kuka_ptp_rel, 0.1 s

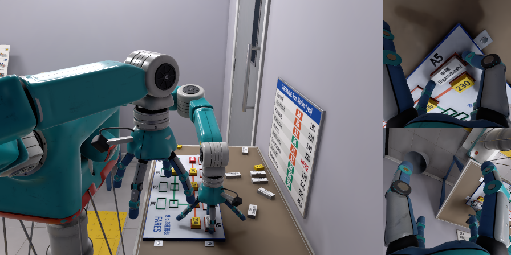R joints 123 92 -94 119 -59 95 153, 368 -331 1118, 0 0 -100, 22 98 0, 126, tips 0 -73 123, 72 0 123, 0 72 123, -72 0 123. L joints 92 15 -87 73 -87 76 -7, 472 -34 845, 0 0 -100, 12 -99 0, 67, tips 0 40 123, 95 0 109, 0 -40 123, -92 0 112. Torso joints 408. Base. Camera 480 -838 1435, -8 93 -35, 99 10 3

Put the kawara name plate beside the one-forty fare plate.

L: PTP_REL {A1 0.22, A2 0.35, A3 0.18, A4 0.36, A5 0.17, A6 0.22, A7 0.04}
L: GRIP(67.2)
